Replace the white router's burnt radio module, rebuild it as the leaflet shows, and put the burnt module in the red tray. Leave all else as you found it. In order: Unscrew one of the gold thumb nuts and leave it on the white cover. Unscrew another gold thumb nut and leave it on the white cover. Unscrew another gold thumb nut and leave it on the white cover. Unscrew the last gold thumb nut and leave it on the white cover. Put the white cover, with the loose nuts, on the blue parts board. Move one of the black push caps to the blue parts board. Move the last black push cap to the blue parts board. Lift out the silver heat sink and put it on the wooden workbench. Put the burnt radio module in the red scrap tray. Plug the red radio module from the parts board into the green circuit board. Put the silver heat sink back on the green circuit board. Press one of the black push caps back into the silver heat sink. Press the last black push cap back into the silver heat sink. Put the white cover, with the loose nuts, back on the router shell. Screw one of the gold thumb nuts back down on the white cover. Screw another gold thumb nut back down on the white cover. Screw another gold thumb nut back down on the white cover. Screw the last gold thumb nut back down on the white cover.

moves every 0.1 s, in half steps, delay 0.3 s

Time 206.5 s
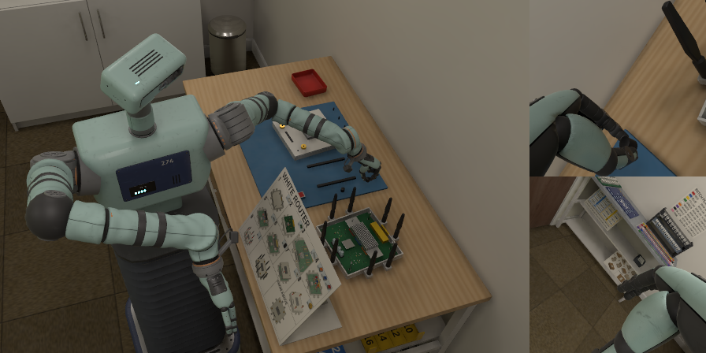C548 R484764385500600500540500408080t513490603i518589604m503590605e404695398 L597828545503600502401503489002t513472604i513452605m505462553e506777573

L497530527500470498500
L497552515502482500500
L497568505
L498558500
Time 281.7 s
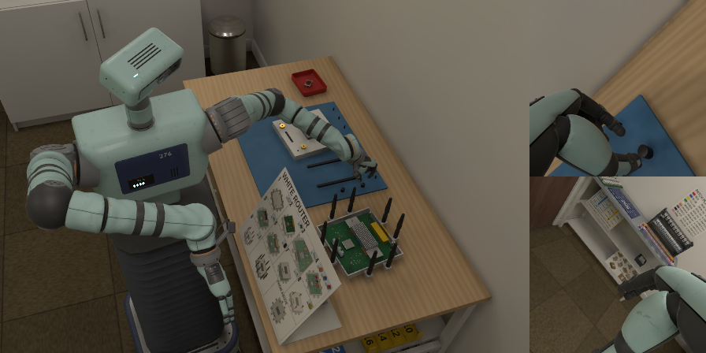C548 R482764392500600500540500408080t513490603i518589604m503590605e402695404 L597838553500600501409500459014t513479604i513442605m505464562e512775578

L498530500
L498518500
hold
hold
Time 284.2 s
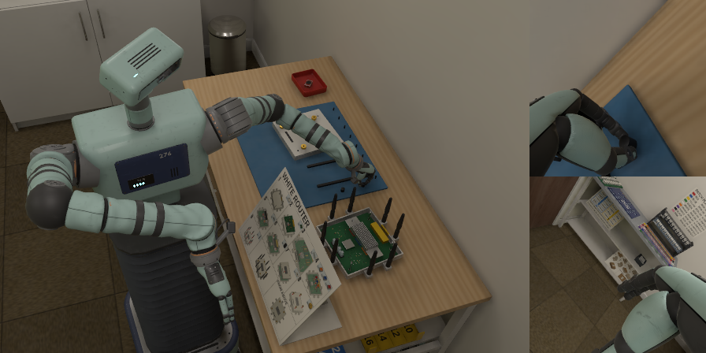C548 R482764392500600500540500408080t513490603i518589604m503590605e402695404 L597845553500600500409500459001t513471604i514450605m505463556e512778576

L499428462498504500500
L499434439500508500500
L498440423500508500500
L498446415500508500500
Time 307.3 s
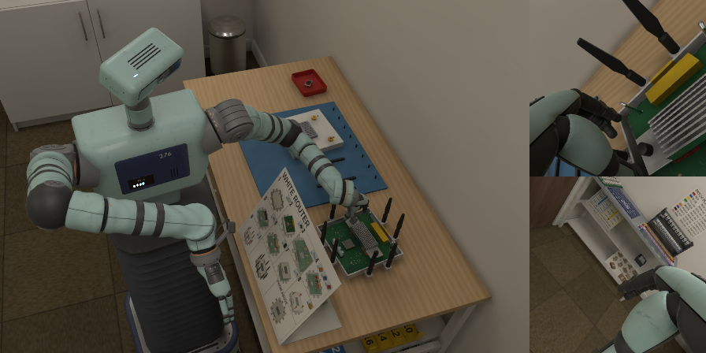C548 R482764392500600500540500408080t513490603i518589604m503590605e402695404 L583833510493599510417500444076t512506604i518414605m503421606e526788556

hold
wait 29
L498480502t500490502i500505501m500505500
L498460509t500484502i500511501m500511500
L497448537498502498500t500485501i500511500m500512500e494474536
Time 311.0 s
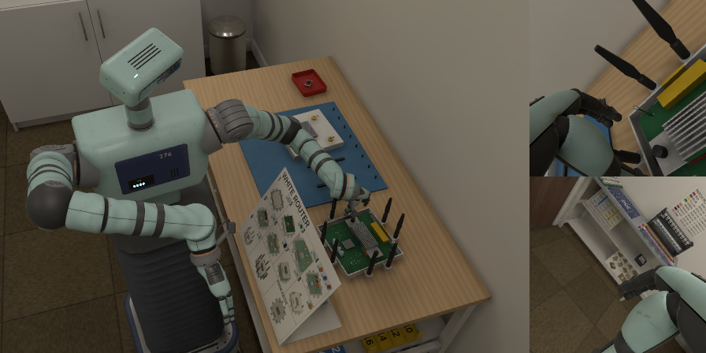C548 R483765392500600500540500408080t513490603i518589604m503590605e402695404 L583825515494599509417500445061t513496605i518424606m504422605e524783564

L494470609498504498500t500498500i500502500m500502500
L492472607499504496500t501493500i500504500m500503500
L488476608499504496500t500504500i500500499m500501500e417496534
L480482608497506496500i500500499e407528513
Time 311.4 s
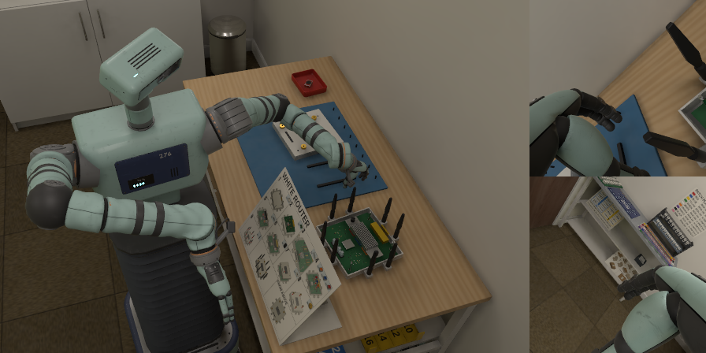C548 R482764392500600500540500408080t513490603i518589604m503590605e402695404 L582817537495600507415499447053t513492605i518426605m504425605e511774579

L474488609498506498500i500499500e408546497
L467494606498504498500e416546487
L460500603498504498500e424536484
L456506602500504498500e428522487
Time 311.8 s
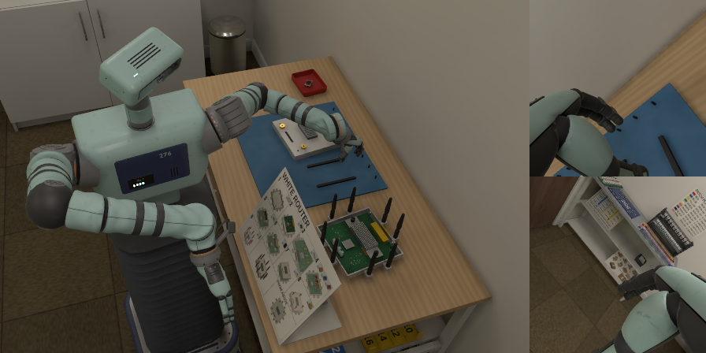C548 R482764392500600500540500408080t513490603i518589604m503590605e402695404 L579813561497600505413500451054t513493605i518427605m504427605e492777583

L451510599500504498500e434518486
L445516596498504498500e440516485
L442518592498506498500e443502490
L442518592500506498500e451490497
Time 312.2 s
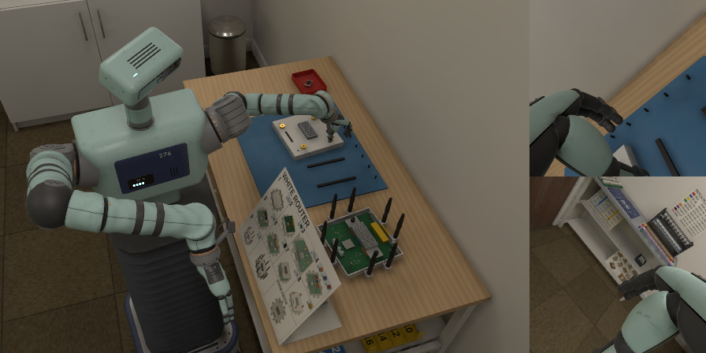C548 R482764392500600500540500408080t513490603i518589604m503590605e402695404 L571814584498600503411500454055t512494605i518427605m504427605e476782580

L444520592500504498500
L448534581498504498500
L456546567
L475546539500502498500
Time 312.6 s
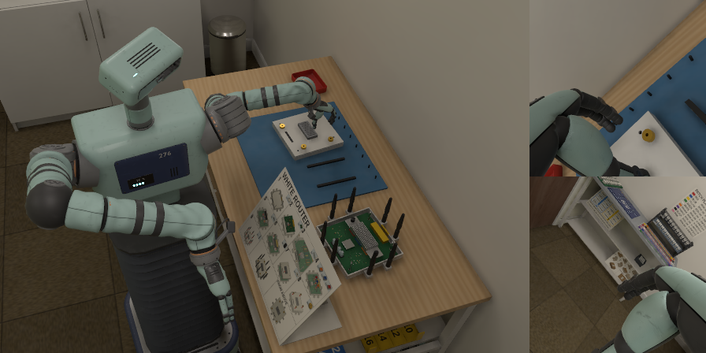C548 R482764392500600500540500408080t513490603i518589604m503590605e402695404 L557819607500600501409500458055t512495605i518427605m504427605e465781579

L490538512
L496518501
L498502498
hold
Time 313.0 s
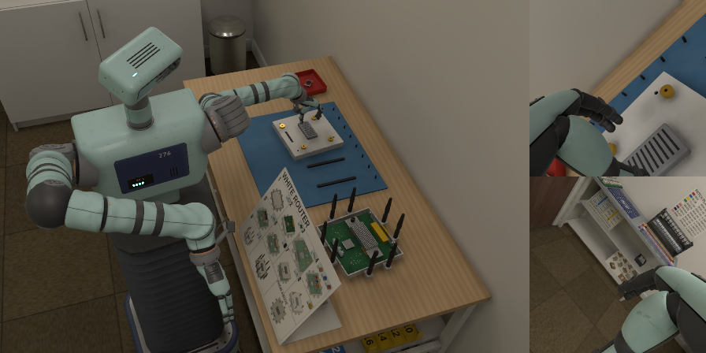C548 R482764392500600500540500408080t513490603i518589604m503590605e402695404 L551828617501600499408500460055t512495605i518427605m504427605e463782578

hold
hold
hold
hold
L502496498
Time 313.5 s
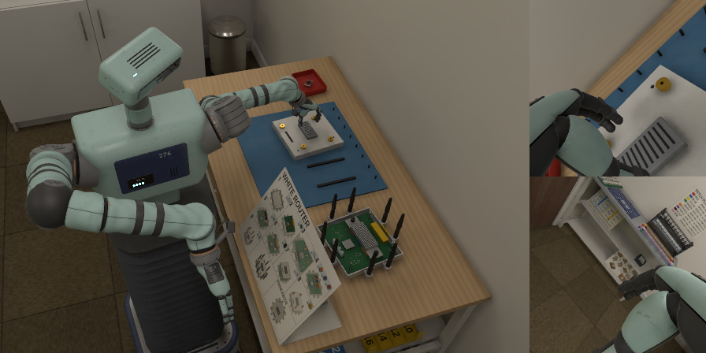C548 R482764392500600500540500408080t513490603i518589604m503590605e402695404 L551830617500600500409500460055t512495605i518427605m504427605e463783577

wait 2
L498498498
hold
L498502500
L496508501
L496520501
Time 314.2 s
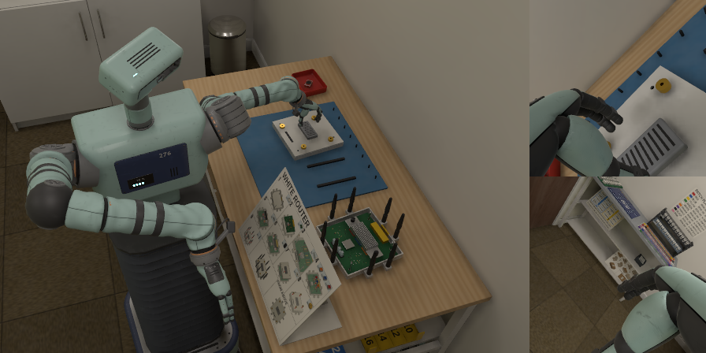C548 R482764392500600500540500408080t513490603i518589604m503590605e402695404 L551830617500600500409500460055t512495605i518427605m504427605e463783577

L496534501500502502500
L496536501
L496528501e508518488
L498516500
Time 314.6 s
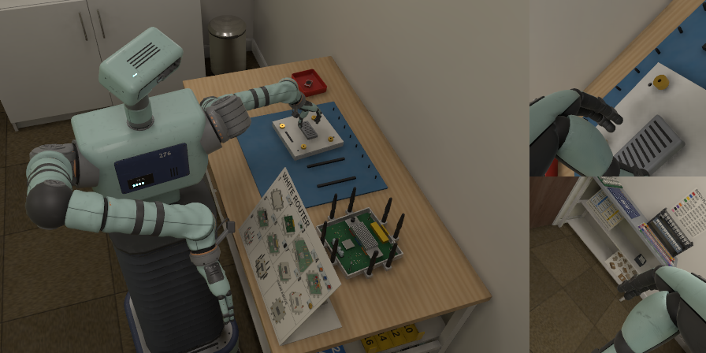C548 R482764392500600500540500408080t513490603i518589604m503590605e402695404 L551834617500600500408500460055t512495605i518427605m504427605e464785576

hold
hold
hold
Lt500496500i500505500m500505500
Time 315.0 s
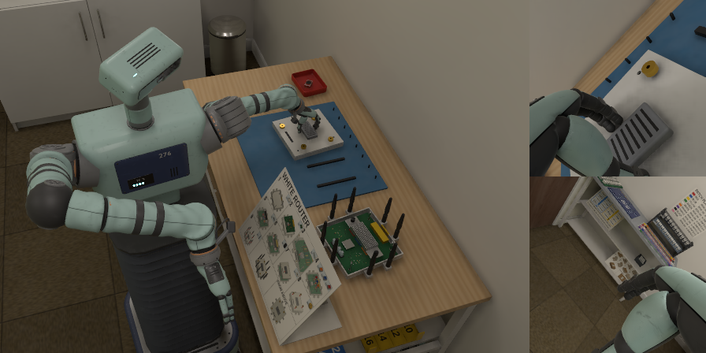C548 R482764392500600500540500408080t513490603i518589604m503590605e402695404 L551840617500600500408500460055t512495605i518427605m504427605e465787575

hold
Li500505500m500505500
Lt500496500i500505500m500505500
Lt500496500i500505500m500505500
Lt500496500i500505500m500505500
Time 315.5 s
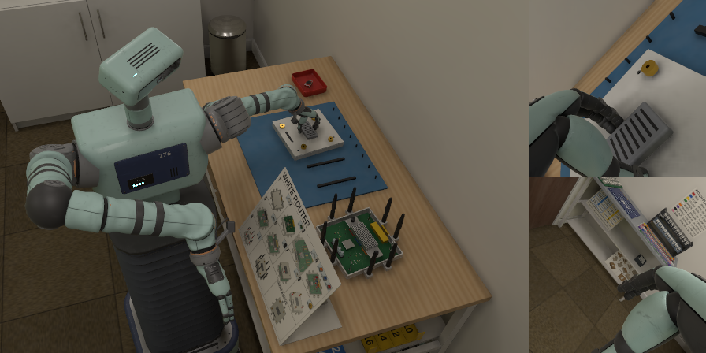C548 R482764392500600500540500408080t513490603i518589604m503590605e402695404 L551839617500600500408500460048t513492605i518431605m504431605e465787575

Lt500496500i500499500m500499500
Lt501489498i500507499m500503499
Lt502476495i500515497m500508498
Lt503467490i499522494m500512497
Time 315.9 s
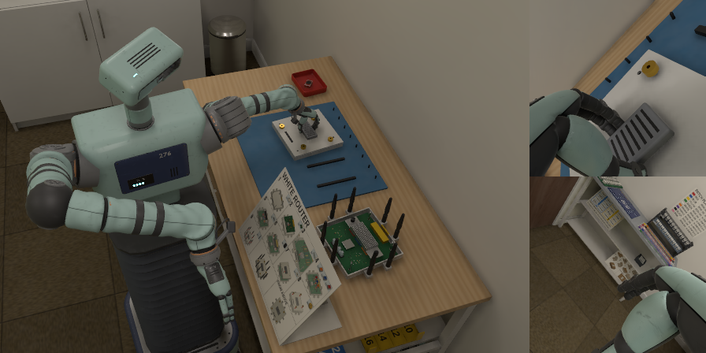C548 R482764392500600500540500408080t513490603i518589604m503590605e402695404 L551839617500600500408500460042t513489605i518434605m504434605e465787575

hold
Lt503467489i499523493m500514496
Li500523494
Lt503467489
hold
L498490498
L498478498
L498468500
L498466500
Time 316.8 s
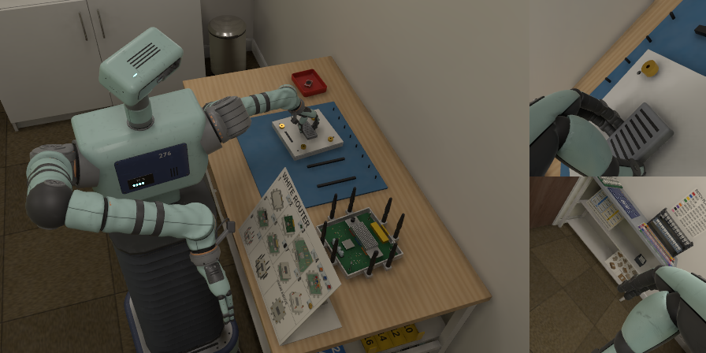C548 R482764392500600500540500408080t513490603i518589604m503590605e402695404 L551839617500600500408499460038t513486605i518436605m503436605e465787575

L498470498
hold
L498492500
hold
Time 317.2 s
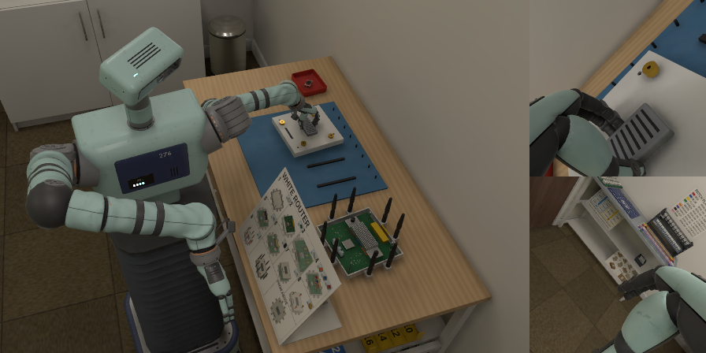C548 R482764392500600500540500408080t513490603i518589604m503590605e402695404 L551834617500600500408500460038t513486605i518436605m503436605e464785576

hold
L499476496
L500458490
L507444470
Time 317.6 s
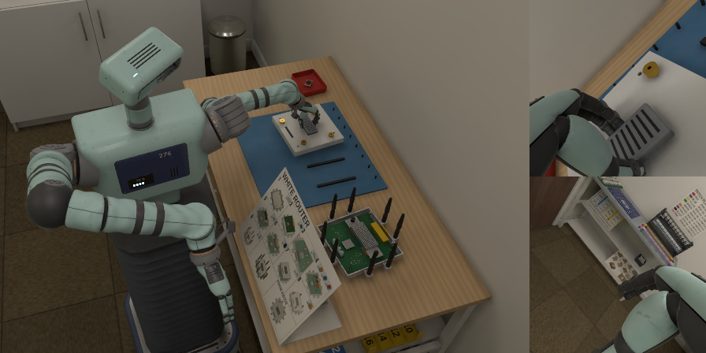C548 R482764392500600500540500408080t513490603i518589604m503590605e402695404 L551833617500600500408500460038t513486605i518436605m503436605e464784577

L513438449
L518444425e496498501
L525452406498500498500e503508495
L528456399e512508498
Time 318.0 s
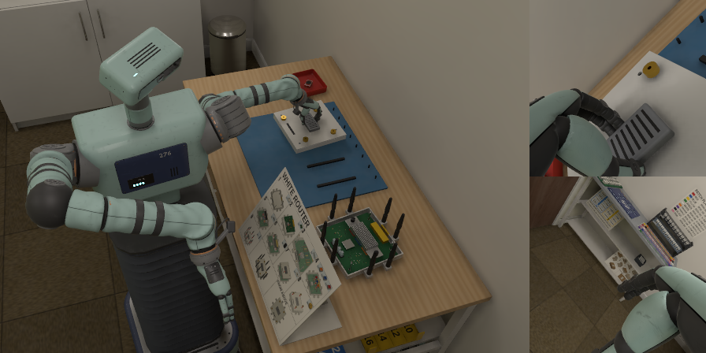C548 R482764392500600500540500408080t513490603i518589604m503590605e402695404 L553822609500600500408500460038t513486605i518436605m503436605e461781578

L527458397
L525458398498500500500
L525458398
L528458399e552506506
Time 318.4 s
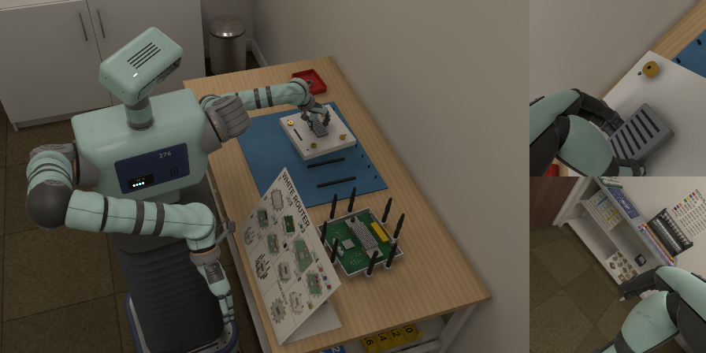C548 R482764392500600500540500408080t513490603i518589604m503590605e402695404 L558814590500600500408500460038t513487605i518436605m503436605e464782578

L527458397
L527460397498500500500
L527464397
L527474395
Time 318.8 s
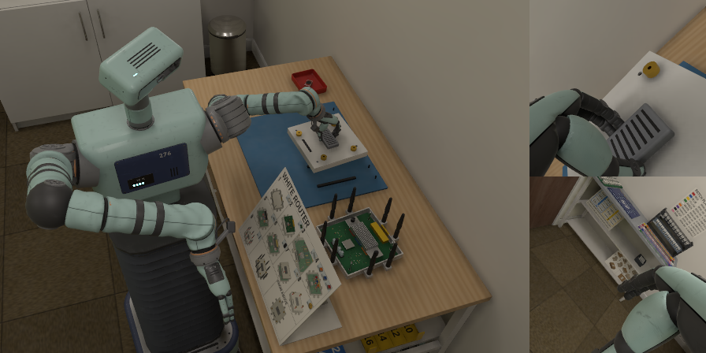C548 R482764392500600500540500408080t513490603i518589604m503590605e402695404 L565805565500600499408500460038t513487605i518436605m503436605e474783580

L527482395e592512483
L527488393498500498500
L527492393
L527492393
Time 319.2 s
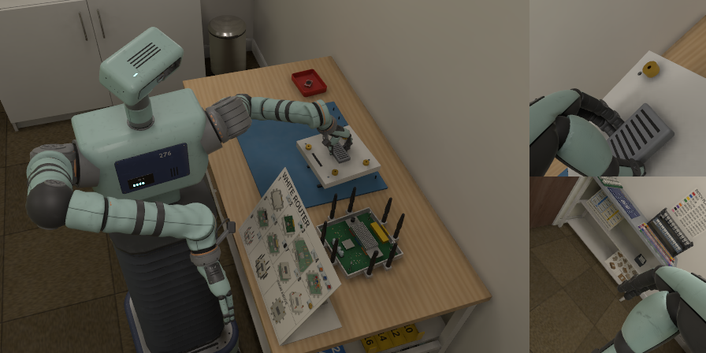C548 R482764392500600500540500408080t513490603i518589604m503590605e402695404 L571801545500600499409500459038t513487605i518436605m503436605e493784578

L527492393
L527494395
L527494395e585500433
L525496398
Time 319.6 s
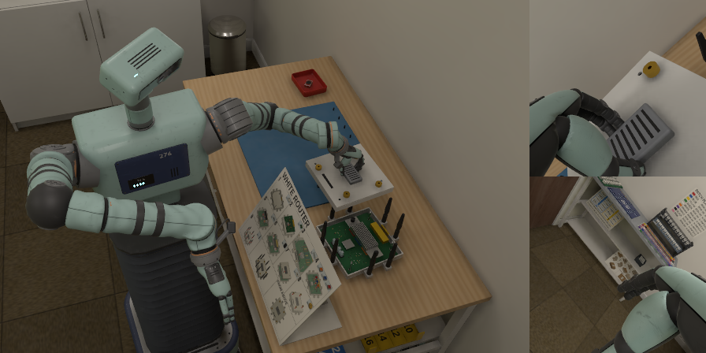C548 R483764392500600500540500408080t513490603i518589604m503590605e402695404 L578801521501600498409500459038t513487605i518436605m503436605e515784569

L523496404498500498500
L515498426
L508498454
L502496479
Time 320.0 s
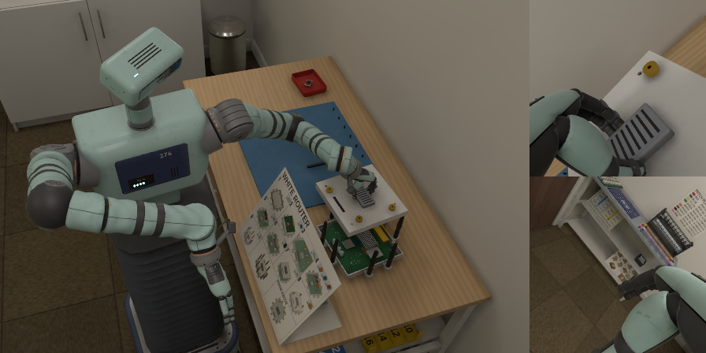C548 R483764392500600500540500408080t513490603i518589604m503590605e402695404 L584801499501600498409501459038t513487605i518436605m503436605e533783554

hold
hold
L496496501498500500500
hold
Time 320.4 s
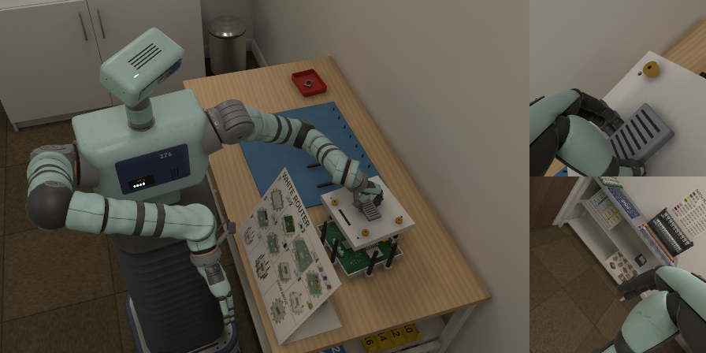C548 R482764392500600500540500408080t513490603i518589604m503590605e402695404 L586802492502600498409500459038t513487605i518436605m503436605e536783549

L496496501
L496506501
L498520498
L498542498
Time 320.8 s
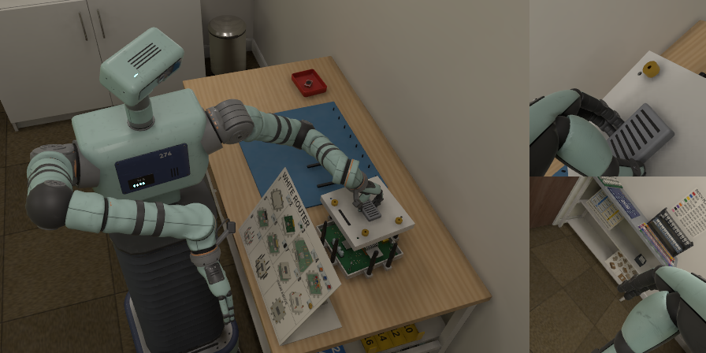C548 R483764392500600500540500408080t513490603i518589604m503590605e402695404 L586802492501600497409500459038t513487605i518436605m503436605e536783549

L498558498
L496566499
L496566501
L496550501
